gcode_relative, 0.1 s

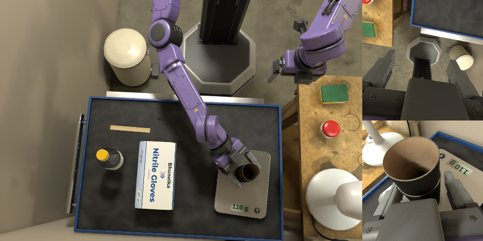R 779 30 69, 59 66 -47, 75 -67 0, 75. L 523 104 268, 0 0 -100, 0 -100 0, 94. Camera 836 -174 1080, -22 -1 -98, -5 100 0

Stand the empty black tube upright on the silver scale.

T1 G91 G1 X0.0 Y0.0 Z0.0 A0.0 B0.0 C0.0 S94.0
